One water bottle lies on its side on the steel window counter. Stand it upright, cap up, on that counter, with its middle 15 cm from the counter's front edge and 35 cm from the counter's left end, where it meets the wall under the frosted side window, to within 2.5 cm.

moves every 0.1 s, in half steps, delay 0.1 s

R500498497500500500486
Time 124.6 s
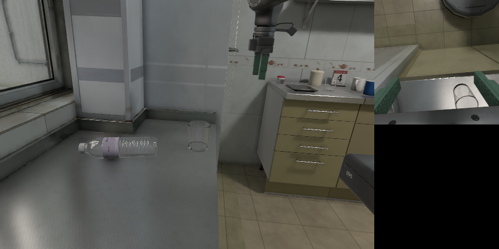C519 R563527460500600500489500401110e612424394

R493500495500506500500
R482502491500514500500
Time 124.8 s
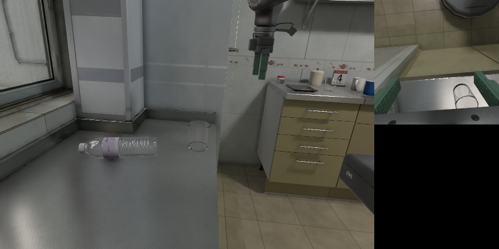C519 R563527459500600500489500401110e612424394

R469504487500524500500
R456506484498532501500
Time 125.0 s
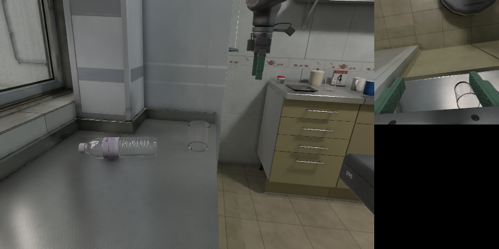C519 R561528459500600500482500402096e611424394

R450508479498536501500
R450508479497538500500
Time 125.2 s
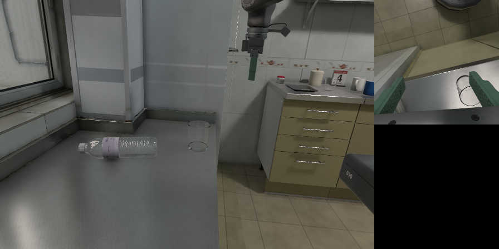C519 R556529457500600499470499405096e608425394

R448508480497540500500
R448508480498540501500
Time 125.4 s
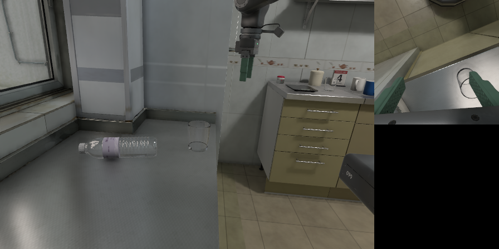C519 R550530455500600498456498410096e605426395

R450508479500538500500
R450508479498538501500
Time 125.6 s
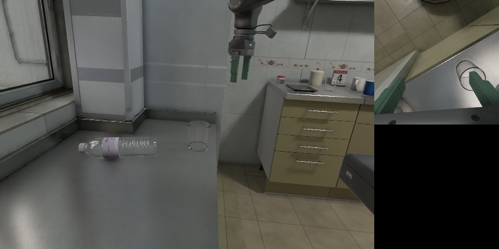C519 R544531453500600498443498418096e602427395

R451510481498538501500
R451510481498538501500
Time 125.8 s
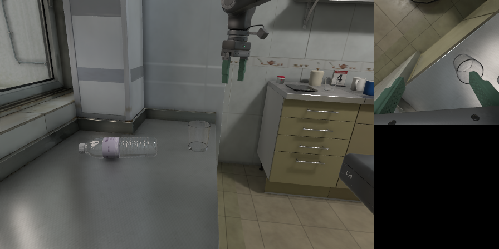C519 R539532451499600497432498426096e599429395

R451510481498538501500
R450510479497538500500
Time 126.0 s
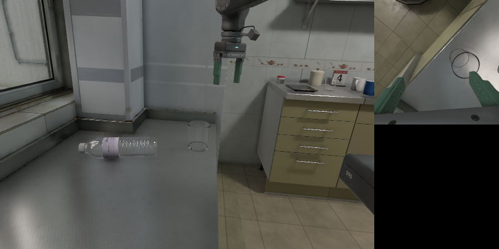C519 R533533449499600497423497437096e595430396

R451510481497538500500
R449510482498538501500
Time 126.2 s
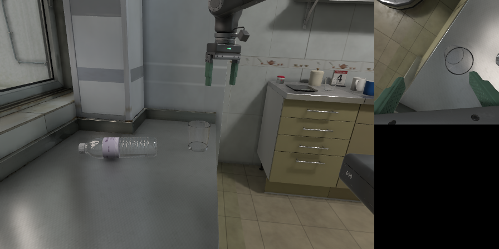C519 R527534447499600496414497449096e592432396

R449510482498538501500
R450512479498538501500
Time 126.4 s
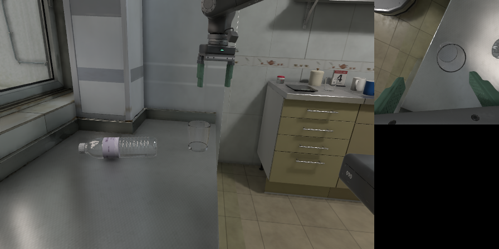C519 R522536445498600496408497461096e588434396

R451512481500540500500
R451514481500540500500
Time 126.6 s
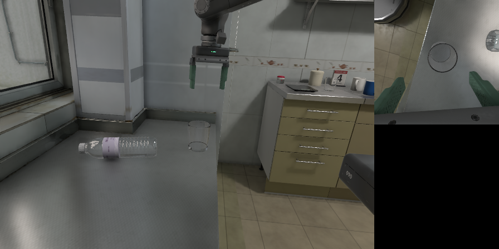C519 R516537443498600496403497475096e585436396

R451514481498538501500
R451512481498538501500
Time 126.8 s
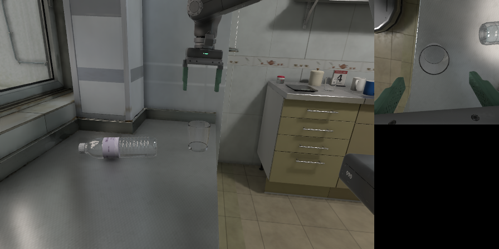C519 R511539442497600496401497490096e581438395

R451512481498538501500
R452514482498538501500
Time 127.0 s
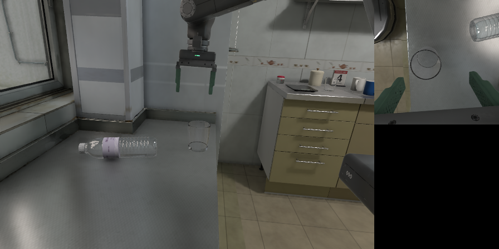C519 R505540440497600496400497504096e578440395

R452516482498538501500
R451516481498538501500
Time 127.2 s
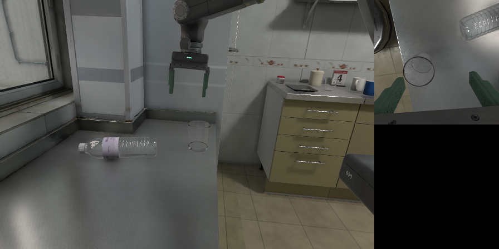C519 R500542438496600496402497518096e574443395

R451516481498538501500
R451516481498538501500
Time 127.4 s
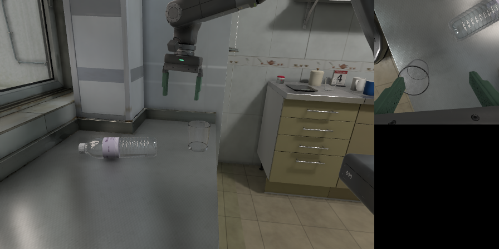C519 R494544436495600496405497532096e571446395

R452516482498538501500
R452518482497538500500
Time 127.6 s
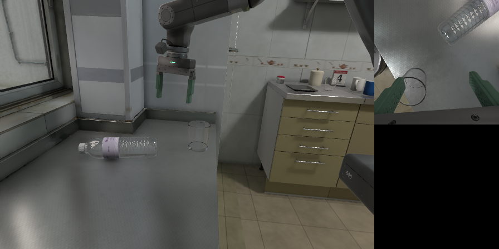C519 R489546434494600496411497545096e567449394

R452518482498538501500
R452518482498538501500
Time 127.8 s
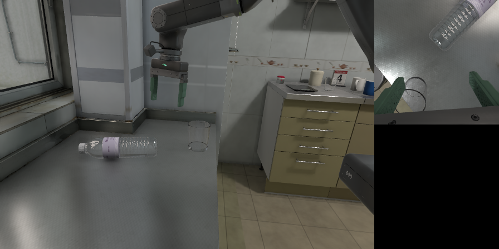C519 R483548432494600496418498557096e563453394

R452518482498538501500
R452520482498540501500
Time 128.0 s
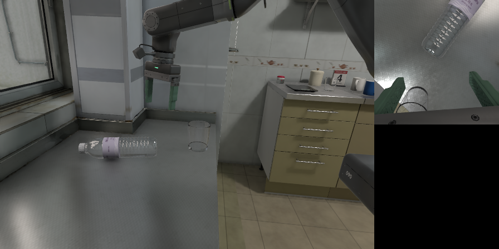C519 R478550431493600496427498569096e560456393

R453520484498540501500
R455520482498538501500
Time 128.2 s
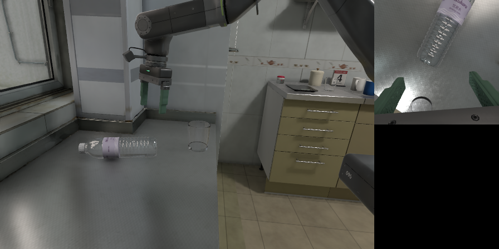C519 R473553429493600497438498579096e556460392

R455522482500538500500
R453522484500538500500
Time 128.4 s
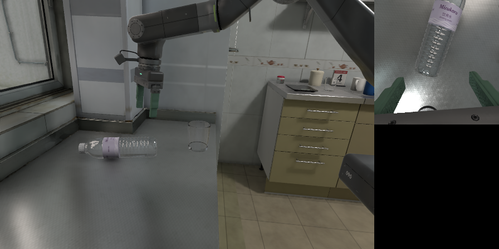C519 R468555427492600497450499587096e553465392

R453522484498538501500
R456524484498538501500
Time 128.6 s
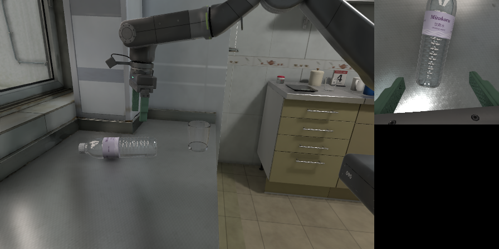C519 R462557426492600498463499593096e549470391

R462522485498534501500
R470516488498526501500
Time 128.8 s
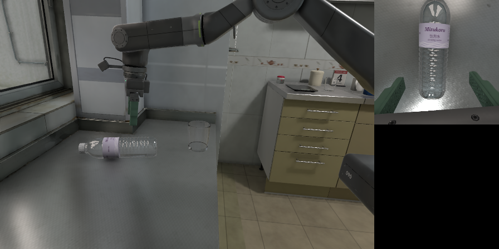C519 R458560424492600499476499597096e546475390

R481508492498516501500
hold
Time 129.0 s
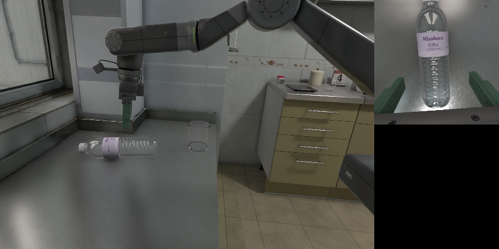C519 R455562423491600499485500599096e544480389

R500500497500502500500
R502498499
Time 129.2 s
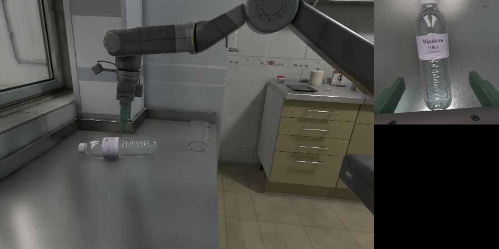C519 R454562423491600499486500599096e543481389

hold
hold
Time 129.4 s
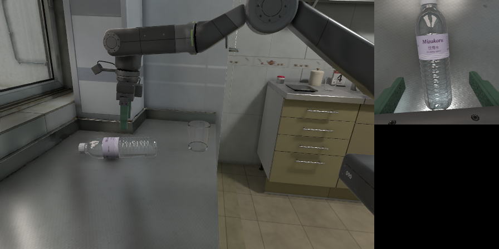C519 R454562423492600499487500599096e543482389

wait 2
R504496499
hold
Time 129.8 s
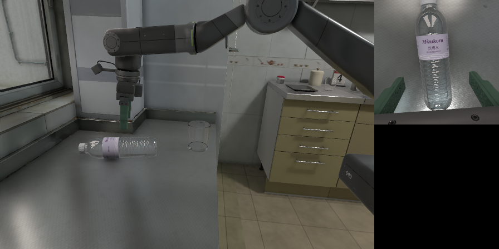C519 R454562423492600499487500599096e543482389

hold
hold
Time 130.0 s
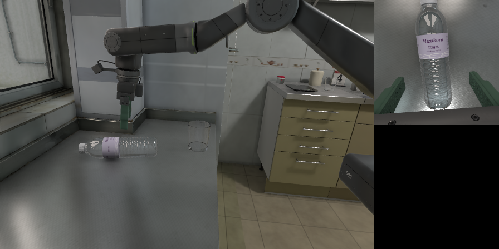C519 R454562423492600499487500599096e543481389

R497514497
R493532495
R491558492500498500500
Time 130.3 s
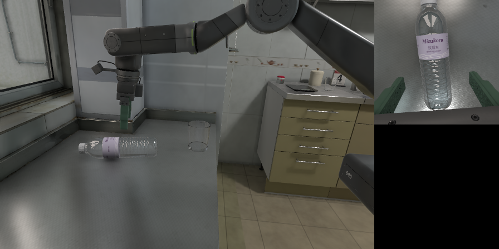C519 R454563423491600499487500599096e543482389

R488574492
R489584493
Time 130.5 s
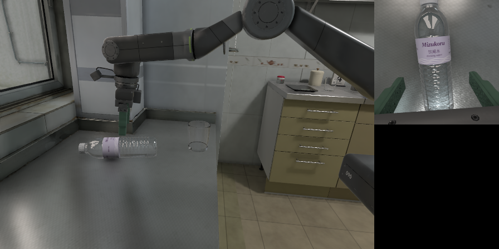C519 R453569422492600499486500599096e541486389

R492578496501500502460
R497560500501500502460
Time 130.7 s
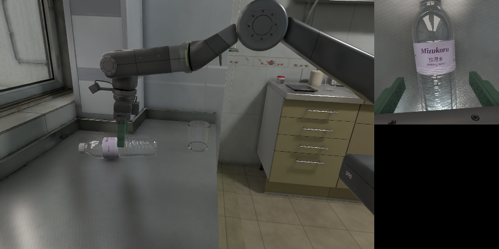C519 R451578421492600499486500599096e539492389

R500538500500500500460
R500516500498500501461
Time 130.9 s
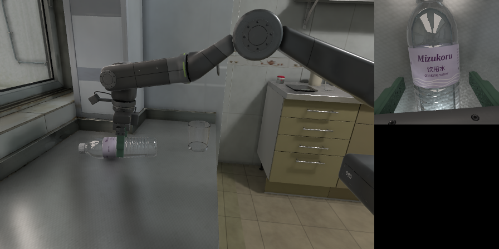C519 R451585421492600499486500599090e537496389

R502504499
hold
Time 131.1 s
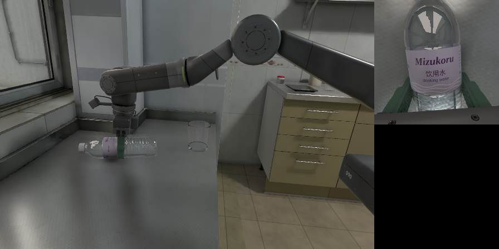C519 R450587421492600498486500599063e537498389

hold
hold
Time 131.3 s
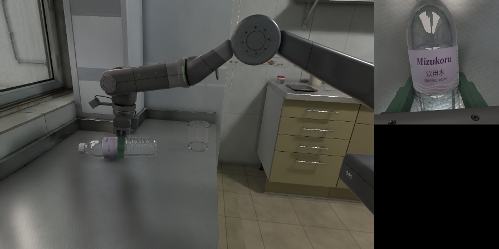C519 R450587421491600498486501599059e537498389

hold
hold
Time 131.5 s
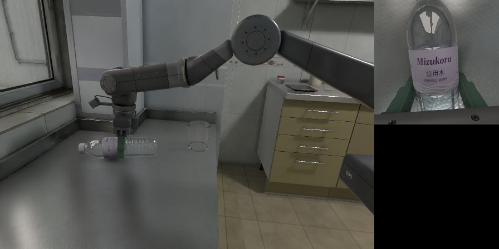C519 R450587421491600498486501599059e537498389

R502500499501500502490
R503484497500498503500
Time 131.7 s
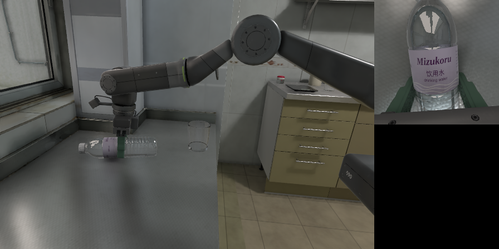C519 R450587421491600498486501599059e537498389

R502464493497498505500
R505438483491494515500
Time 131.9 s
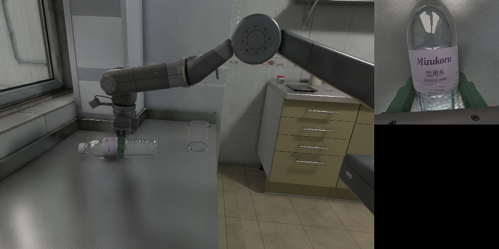C519 R451587421491600498485501599059e537497389

R506426472488490520500
R510434468488490517500
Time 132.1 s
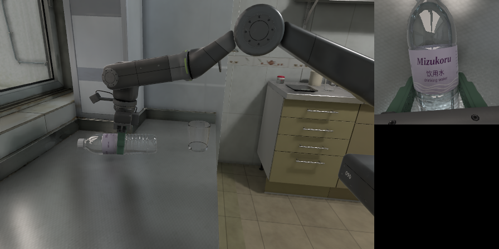C519 R450582419486599495483503599058e539490389

R509454470490492510500
R508476481
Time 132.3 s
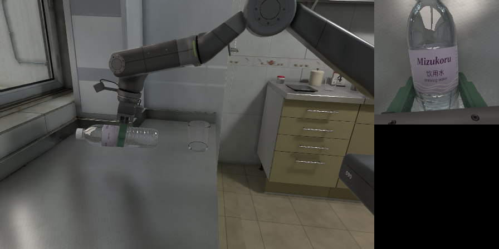C519 R451575416480597490479506598058e543481389

hold
R502496499500500500500
